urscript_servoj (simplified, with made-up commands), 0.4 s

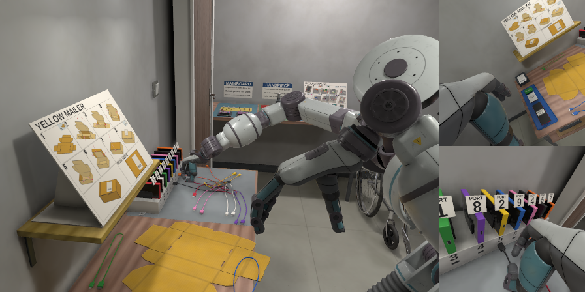R joints 124 62 -120 85 -129 48 -74, 847 -554 51, 22 17 -96, 59 -81 -1, 6, tips 24 39 133, 26 77 135, 9 54 93. L joints 25 82 51 130 92 -101 35, 458 449 479, 0 0 -100, -100 0 0, 119, tips 21 14 152, 30 -130 154, 6 -130 154. Torso joints 422. Base. Camera 566 998 825, 7 -94 -35, -100 -8 2
right: servoj([2.1590, 1.0853, -2.1027, 1.4831, -2.2488, 0.8408, -1.2884])
right: rq_move(242)
right: set_thumb([0.024, 0.039, 0.133])
right: set_index([0.026, 0.077, 0.135])
right: set_middle([0.009, 0.054, 0.093])
left: servoj([0.4316, 1.4389, 0.8910, 2.2760, 1.6049, -1.7695, 0.6165])
left: rq_move(0)
left: set_thumb([0.021, 0.014, 0.152])
left: set_index([0.030, -0.130, 0.154])
left: set_middle([0.006, -0.130, 0.154])
set_torso([0.422])
set_base([0.000, 0.000, 0.0000])

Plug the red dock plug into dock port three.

right: servoj([2.1832, 1.1664, -2.1231, 1.5233, -2.1381, 0.6455, -1.6604])
right: set_index([0.027, 0.078, 0.135])
set_base([0.000, 0.000, -0.0002])
